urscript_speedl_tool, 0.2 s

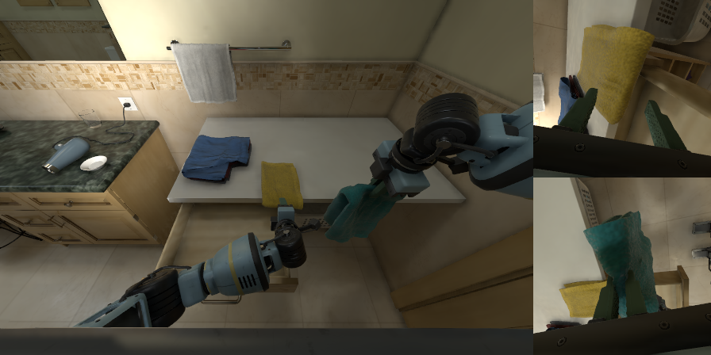R 267 340 288, 0 98 21, 1 21 -98, 10. L 56 539 363, -2 50 87, -1 87 -50, 64. Base. Head 0 46. Camera 1355, 0 72 70, 100 0 0

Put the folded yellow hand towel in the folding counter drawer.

speedl(in_tool([0.000, 0.000, 0.000, 0.00, 0.00, 0.00]), a=5) # right
rq_move(243) # right
speedl(in_tool([0.000, 0.002, 0.074, 0.00, 0.00, 0.00]), a=5) # left
rq_move(107) # left
set_base([0.000, 0.000, 0.00])
set_head([0.00, 0.00])
